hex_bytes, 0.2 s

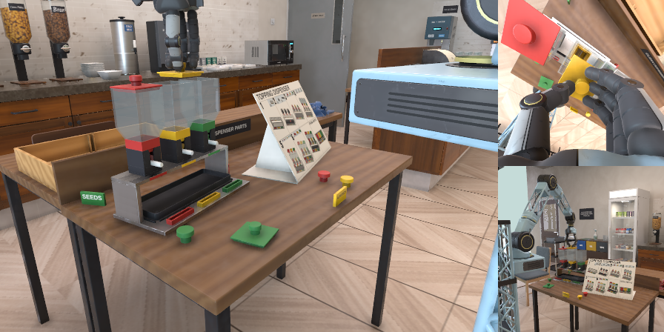R -170 40 914, 0 100 3, 3 -3 100, 22, tips 0 -22 176, 30 15 176, 0 23 179, -30 15 176. Base. Camera 409, 0 33 95, 100 1 0

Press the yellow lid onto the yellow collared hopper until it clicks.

8CB7F984E7E680481DF4A800800800800800800800800800800800800800800800
